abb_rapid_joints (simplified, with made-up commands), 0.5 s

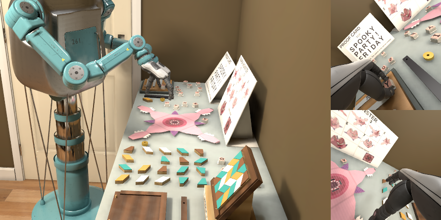R joints 46 -3 -58 91 3 -97 58, 478 51 197, 0 0 -100, 100 0 0, 96, tips 15 -12 123, 21 106 124, 4 106 125. L joints -42 27 38 107 40 -43 6, 210 553 43, 0 0 -100, -88 -47 0, 10, tips 15 -29 124, 15 -63 125, 7 -44 63. Torso joints 408. Base. Camera 1230 -1228 733, -45 81 -38, 87 50 3
T_ROB_R: MoveAbsJ [46.4,-3.0,-57.7,91.1,3.5,-96.8,58.1], v10, fine, tool0;
T_ROB_R: g_MoveTo 96.0;
T_ROB_R: Set_thumb [15.0,-12.0,123.1];
T_ROB_R: Set_index [21.2,105.6,124.2];
T_ROB_R: Set_middle [4.0,106.3,125.3];
T_ROB_L: MoveAbsJ [-41.8,26.5,37.7,106.6,40.3,-43.2,6.2], v10, fine, tool0;
T_ROB_L: g_MoveTo 9.6;
T_ROB_L: Set_thumb [15.0,-29.1,124.3];
T_ROB_L: Set_index [15.2,-63.5,125.3];
T_ROB_L: Set_middle [6.7,-43.8,62.7];
Set_torso [407.9];
Set_base [0.0,0.0,0.0];

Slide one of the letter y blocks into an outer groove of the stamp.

T_ROB_R: MoveAbsJ [46.5,-3.0,-57.7,90.9,3.5,-96.7,58.1], v10, fine, tool0;
T_ROB_L: MoveAbsJ [-41.6,26.6,37.6,106.5,40.3,-43.2,6.2], v10, fine, tool0;
T_ROB_L: g_MoveTo 17.3;
T_ROB_L: Set_thumb [15.0,-24.7,124.3];
T_ROB_L: Set_index [14.4,-71.4,124.9];
T_ROB_L: Set_middle [6.7,-42.8,70.0];
